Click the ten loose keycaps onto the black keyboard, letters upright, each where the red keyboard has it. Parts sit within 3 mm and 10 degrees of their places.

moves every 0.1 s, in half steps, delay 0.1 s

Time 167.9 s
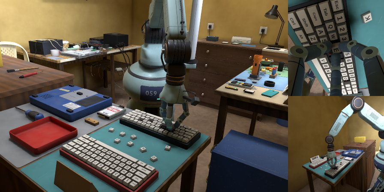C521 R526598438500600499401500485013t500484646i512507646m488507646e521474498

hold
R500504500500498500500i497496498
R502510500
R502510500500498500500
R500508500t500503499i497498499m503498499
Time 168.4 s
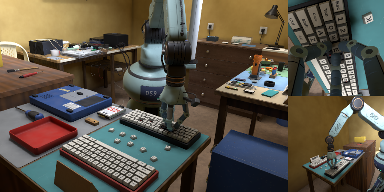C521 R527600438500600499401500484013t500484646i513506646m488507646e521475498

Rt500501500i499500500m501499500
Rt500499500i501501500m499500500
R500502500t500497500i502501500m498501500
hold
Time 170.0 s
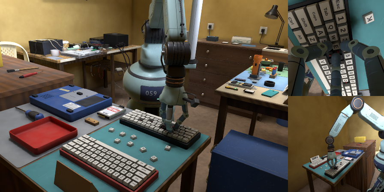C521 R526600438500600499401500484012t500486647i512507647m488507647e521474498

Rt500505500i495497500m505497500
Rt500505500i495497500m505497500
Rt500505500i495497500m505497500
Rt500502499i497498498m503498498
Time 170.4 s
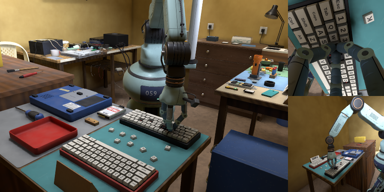C521 R526600438500600499401500484001t500492647i507504647m493504647e521474498

Rt500505497i494496496m506496496
R500504500t500505497i493496496m507496496
R500508500t500505498
R500512500
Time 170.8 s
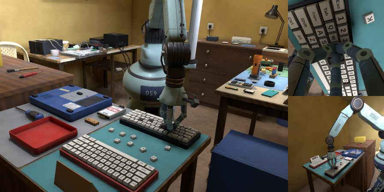C521 R526600438500600499401500484000t500492647i506503647m494503647e521475498

R500516500
R500520500t500505498
R500522500
hold
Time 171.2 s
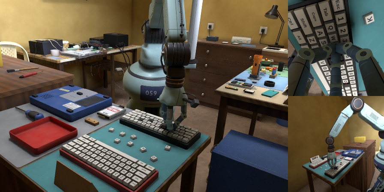C521 R526601438500600499401500484000t500493647i506503647m494503647e521475497

hold
R500504500t500504498i495497497m505497497
R500488498t500497499i501501499m499501499
R493480487502504500500t500490500i508505500m492505500
R487480472500508500500t500489500i510506500m490506500
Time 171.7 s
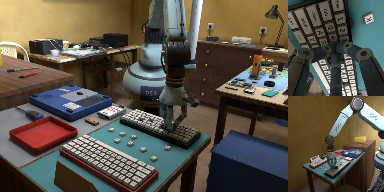C521 R526598437500600500401500485004t500489646i508505646m492505646e521474498

R476486448500512500500
R466490429500516500500t500496500
R460494418500520500500
R460500414500522500500
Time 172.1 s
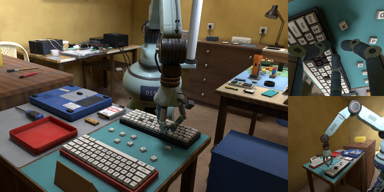C521 R519596423500600500400500496022t500481647i516510647m484510647e517482492

R460508418498520500500
R463514423498518500500
R471514442498514500500
R483512464498508500500
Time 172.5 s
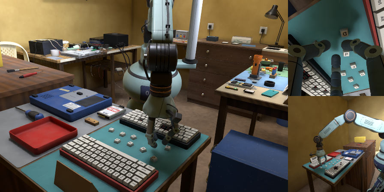C521 R511598407500600500401500510023t500481647i517510647m483510647e513496484

R493504485498504500500
hold
R500500500
hold
R500502500
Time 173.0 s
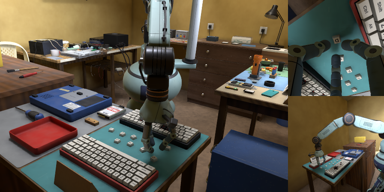C521 R510599405500600499401500512023t500481647i517510647m483510647e513498483

R500512500
R500524500
R500532500500498500500
R500534500
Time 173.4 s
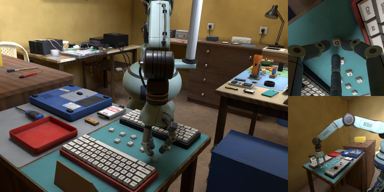C521 R510603405500600500401500511023t500481647i517510647m483510647e513501482

R500528500
R500520500
hold
hold
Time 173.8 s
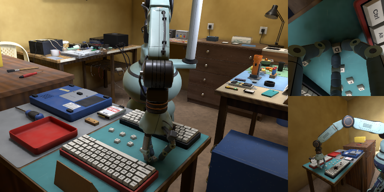C521 R510608405500600500401500511023t500481647i517510647m483510647e513503481

R500500500t500505500i495497500m505497500
hold
Rt500505500i495497500m505497500
hold
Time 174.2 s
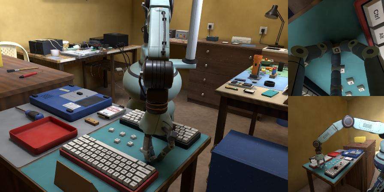C521 R510608405500600499401500511015t500485647i513508648m487508647e513503481

Rt500503498i495497497m505497497
Rt500504498i494497497m506497497
Rm505497497
Ri496497497
hold
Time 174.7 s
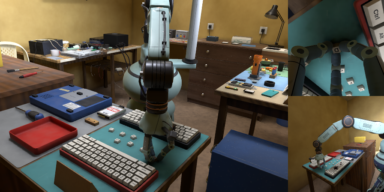C521 R510608405500600499401500511013t500485647i512507647m488507647e513503481

hold
R500490500
R500478500500498500500
R503466506500492500500
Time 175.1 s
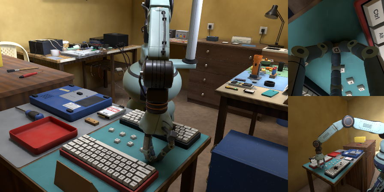C521 R510606405500600499401500511013t500485647i513507646m488507647e513502482

R507460515500480500500
R516460532500456500500
R523468549500434502500
R529480560500418502500
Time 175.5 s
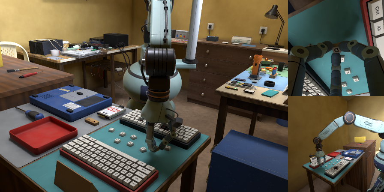C521 R513598410500600499401500487013t500485647i513507646m488507647e515491487

R531492566502412500500
R531498566502410500500
R531500566502408500500
R530502564502410500500
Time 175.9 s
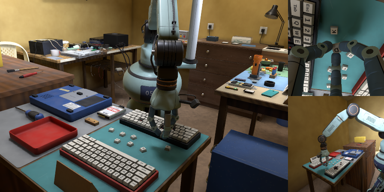C521 R519597424500600499431499428013t500485647i513507646m488507647e518480494

R530502564502410500500
R530504562502412500500
R527506558500418500500
R520506543500440500500
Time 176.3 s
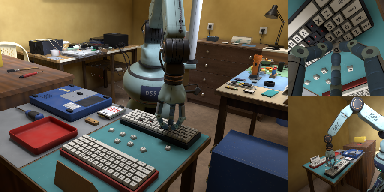C521 R526598438500600499491499400013t500485647i513507646m488507647e521473500

R513506526502464500500t500504498i496498499m504496498
R506504511502482500500
hold
hold
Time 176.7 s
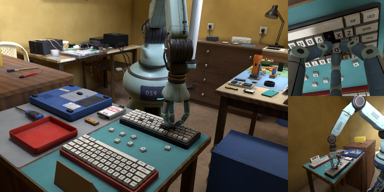C521 R528598443500600499516500401014t500485646i513507647m487507647e522471501

R500504500
R500510500500502500500
R500510498
R500508498t500503498i497497498m503498498
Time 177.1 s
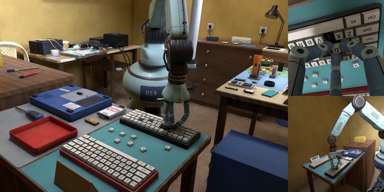C521 R528600443500600500515500401013t500485646i513508647m487507647e522472500

Rt500501499i499499499m501499499
Rt500499500i501501500m499501500
Rt500497500i503502500m497502500
hold
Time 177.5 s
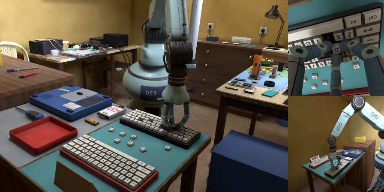C521 R528600443500600500515500401017t500483646i514508647m486508647e522473500

hold
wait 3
R500498500t500504501i495497500m505498500
hold
R498498500t500505500m505498500
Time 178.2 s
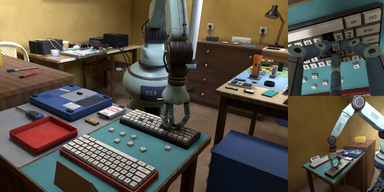C521 R528600443500600500515500401017t500483647i514508647m486508647e522472500

Rt500506500i495497500m505497500
R500500500t500506500i495497500m505497500
Rt500505500i495497500m505497500
Rt500506499i495497499m505497499
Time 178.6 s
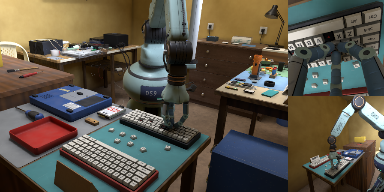C521 R528600443500600500515500401003t500490647i508505647m492505647e522472500

Rt500503499i497498498m503498498
Rt500505497i494496496m506496496
R500504500t500504498i494496497m506497497
R500508500t500504498
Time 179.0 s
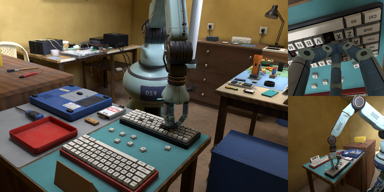C521 R528600443500600500515500401000t500493646i506504647m493504647e522473500

R500510500
R500516500t500505498i494497497m506497497
R500520500
R500522500
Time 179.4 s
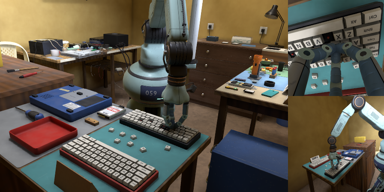C521 R528601442500600499515499401000t500492647i506503647m493503647e522473499

hold
hold
R500504500
R500488498t500501499i498499498m502499498
R498480488500506500500t500493499i505503499m495503499
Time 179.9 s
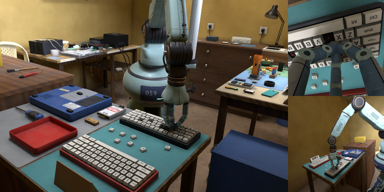C521 R528600442500600500515500401000t500493647i506504647m493504647e522472500

R493482475500512500500t500489500i510506500m490506500
R485488452500522500500t500490500
R479492431500530500500i507504501
R477500423500532500500
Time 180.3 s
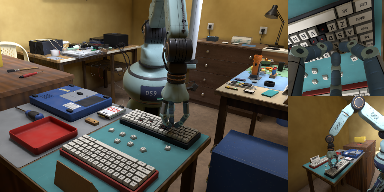C521 R526597435500600500502500400019t500482646i515509647m485509647e521476497

R480510426500532500500t500499500
R484512446500524500500
R489510465498516500500
R495506485
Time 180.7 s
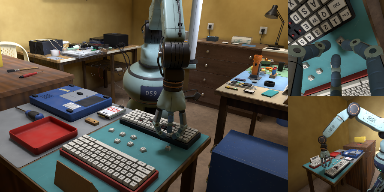C521 R522598421500600501482501402023t500481646i517510647m483510647e519485490

R499502496
hold
hold
R500512500500498500500
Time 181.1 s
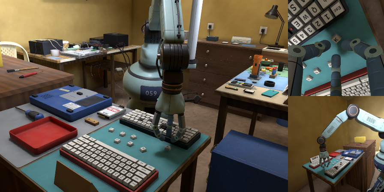C521 R521599420500600500480500402023t500481646i517510647m483510647e519485490

R500526500500496500500
R500534500500494500500
R500534500
R500526500
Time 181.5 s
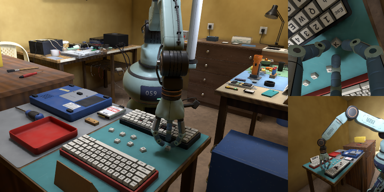C521 R521605419500600500483500401023t500481646i517510647m483510647e519489488

R500518500
hold
R500502500
Rt500505500i495497500m505497500
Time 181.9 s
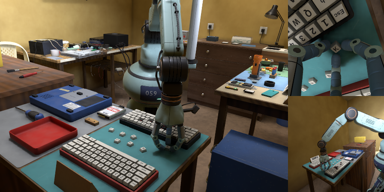C521 R521608419500600500483500401023t500481646i517510647m483510647e519490487

hold
Ri495497500m505497500
Rt500505500i495497499
Rt500503498i495497497m505497497
Rt500503498i494497496m506496496
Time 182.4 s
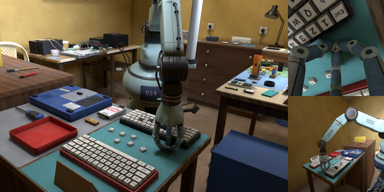C521 R521608419500600500483500401014t500485647i513507648m487508648e519490487

hold
Rm505497497
Ri496498498
hold
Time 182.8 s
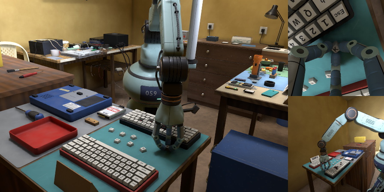C521 R521608419500600500483500401013t500485646i512507646m487507647e519490487

hold
R500490500
R500480502500498500500
R499468504500490500500
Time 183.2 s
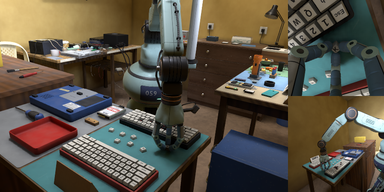C521 R521606419500600500483499401013t500485646i512507646m487507646e519489488

R498460509500478500500
R493460520500456500500
R490470532502432500500
R489482537502418500500
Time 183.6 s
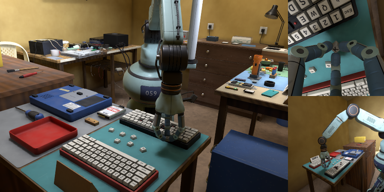C521 R520598423500600499509499400013t500485646i512507646m487507646e518482492

R487492539500410500500
R487498541500406500500
R488500543502406500500
R485500541502406500500
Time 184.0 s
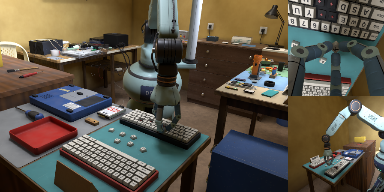C521 R518597432500600499569500428013t500485646i512507646m487507646e517476497

R485500541500406500500
R487500541500406500500
R487500541500406500500
R487500541500408500500
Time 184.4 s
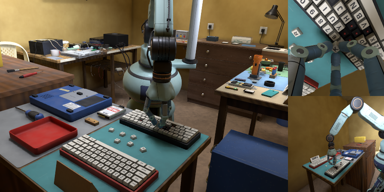C521 R515597441500600500600500491013t500485646i512507646m487507646e515471501

R487500541500406500500
R487502541500406500500
R487502541500408500500t500504498i497498499m505498498
R487504539500410502500
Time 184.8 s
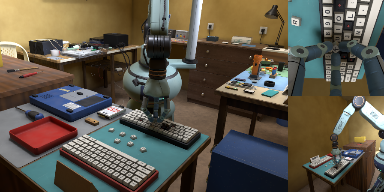C521 R512597450500600499582500557013t500485646i512507646m487507646e514467505

R487506537500416502500
R491508528500438500500
R495506517502460500500
R497502507500480500500
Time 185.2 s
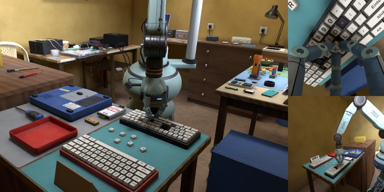C521 R510598457500600499541501591013t500486646i513507647m487508647e513465507

R500502502500494500500
hold
R500500500
hold
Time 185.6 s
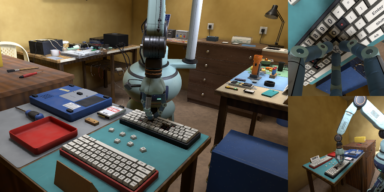C521 R510599457500600500536500593013t500486646i513507647m487508647e513465507

R500504500500504500500i495498498m505496498
R500508498500506500500
R500510498500504500500
R500510500t500502499i496499498m504498498
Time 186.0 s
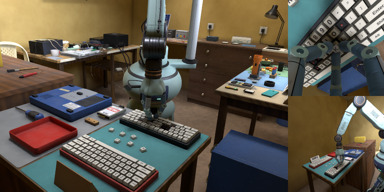C521 R509600457500600500538500592013t500486646i513507647m487507647e513466506

Rt500501499i499499499m501499499
Rt500499500i501500500m499501500
Rt500497500i503501500m498502500
hold
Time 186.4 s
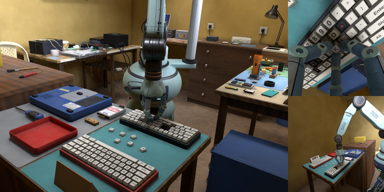C521 R509601457500600500539500592016t500484646i514508647m486508647e513466506

Ri502501500
Ri502501500m498501500
Ri501501500
Rt500500501
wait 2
R500498500t500499500
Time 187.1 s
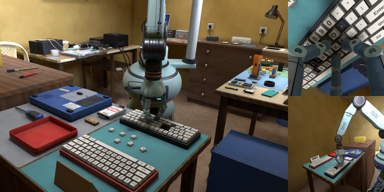C521 R509601457500600500539500592021t500482647i516509647m484510647e513466506

R498496500t500506500i495498500m505497500
R498496500
Ri495497500m505497500
Rt500506500i495497500m506497500
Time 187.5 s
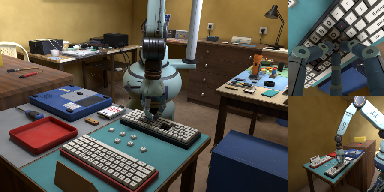C521 R509600457500600500539500592011t500488647i512507647m488507647e513466506

Rt500506500i495497500m505497500
Rt500506500i495497500m506496500
Rt500505499i495497499m506496499
R500504500t500503499i497498498m504497498
